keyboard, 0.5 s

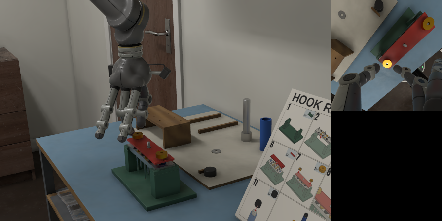R -98 398 1143, 0 100 0, -41 0 -91, 35, tips 0 -30 176, 30 122 159, 0 28 178, -30 124 157. Base. Camera 540, -2 31 95, 100 5 0

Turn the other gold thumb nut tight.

> d1 f1 s4 q64
